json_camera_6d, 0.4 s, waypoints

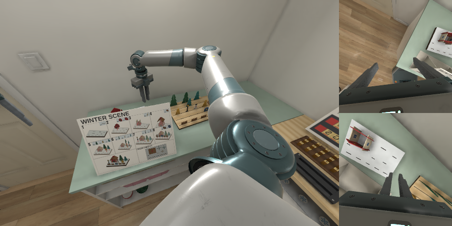R -158 -92 771, -1 71 70, 65 -53 54, 22. L -570 72 388, 0 72 69, 61 -55 57, 128. Base. Head -47 44. Camera 633, 0 -72 -70
{"right": {"position": [-0.158, -0.092, 0.771], "rotation": [-0.758, -0.461, 0.462, 0.653, -0.528, 0.543], "gripper": 0.022}, "left": {"position": [-0.570, 0.072, 0.388], "rotation": [-0.789, -0.427, 0.441, 0.614, -0.547, 0.570], "gripper": 0.128}, "base": [0.000, 0.000, 0.000], "head": [-0.822, 0.769]}

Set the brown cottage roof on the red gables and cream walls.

{"right": {"position": [-0.044, -0.107, 0.797], "rotation": [-0.884, -0.329, 0.333, 0.468, -0.617, 0.633], "gripper": 0.022}, "left": {"position": [-0.570, 0.073, 0.388], "rotation": [-0.789, -0.427, 0.441, 0.614, -0.546, 0.570], "gripper": 0.128}, "base": [0.000, 0.000, 0.000], "head": [-0.819, 0.769]}
